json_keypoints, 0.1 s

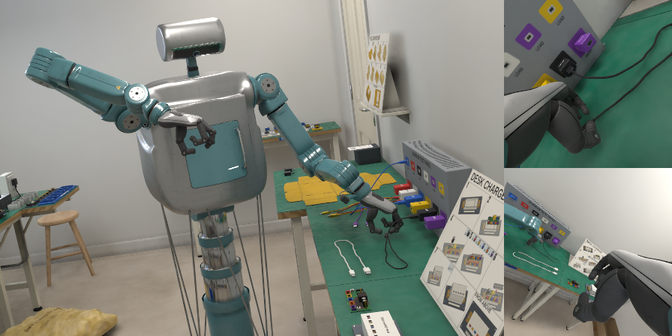R 424 -150 1171, 18 19 -97, 68 68 26, 18, tips 17 24 106, 17 70 108, 7 44 74. L 487 367 813, -3 1 -100, -62 -79 1, 8, tips 17 -31 107, 18 -63 108, 7 -44 74. Base. Camera 1900 -671 1424, -90 40 -20, 43 89 -15
{"right": {"points": [402.1, -172.7, 1287.2, 411.3, -163.2, 1166.5, 437.1, -137.4, 1176.4], "thumb": [16.7, 23.9, 105.9], "index": [16.9, 69.6, 107.6], "middle": [6.6, 43.7, 73.9]}, "left": {"points": [490.4, 365.2, 933.0, 478.4, 355.9, 813.2, 495.5, 377.6, 813.0], "thumb": [17.0, -30.6, 107.0], "index": [17.7, -62.7, 108.0], "middle": [6.6, -43.7, 74.2]}, "base": [0.0, 0.0, 0.000]}

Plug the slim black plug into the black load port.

{"right": {"points": [402.2, -172.8, 1287.2, 411.3, -163.5, 1166.4, 437.4, -137.4, 1176.4], "thumb": [16.5, 23.7, 106.2], "index": [16.7, 69.7, 107.6], "middle": [6.6, 43.7, 74.0]}, "left": {"points": [490.4, 364.8, 930.0, 478.5, 356.2, 810.1, 495.4, 377.8, 810.0], "thumb": [16.7, -30.3, 106.9], "index": [17.7, -63.2, 107.8], "middle": [6.6, -43.7, 74.4]}, "base": [0.1, 0.2, 0.001]}
